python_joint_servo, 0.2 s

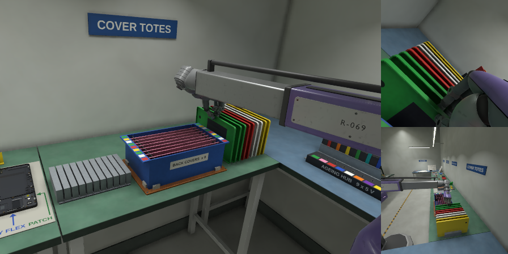R joints -4 86 310 -50 -97 92, 826 -102 168, -13 -23 -96, -1 -97 23, 0, tips 15 41 120, 23 56 121, 6 54 123, -8 30 73, -16 31 64. Torso joints 691. Base. Camera 50 597 539, 74 -55 -38, -57 -82 9
arm.servo_j([-0.067, 1.504, 0.310, -0.872, -1.687, 1.598])
arm.gripper.move(0.000)
arm.move_thumb(0.015, 0.041, 0.120)
arm.move_index(0.023, 0.056, 0.121)
arm.move_middle(0.006, 0.054, 0.123)
arm.move_ring(-0.008, 0.030, 0.073)
arm.move_little(-0.016, 0.031, 0.064)
torso.move(0.691)
base.move(0.000, 0.000, 0.000)

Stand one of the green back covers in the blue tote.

arm.servo_j([-0.066, 1.505, 0.310, -0.870, -1.688, 1.599])
arm.move_thumb(0.017, 0.056, 0.114)
arm.move_index(0.023, 0.054, 0.120)
arm.move_middle(0.005, 0.043, 0.117)
arm.move_ring(-0.008, 0.029, 0.069)
arm.move_little(-0.016, 0.030, 0.060)
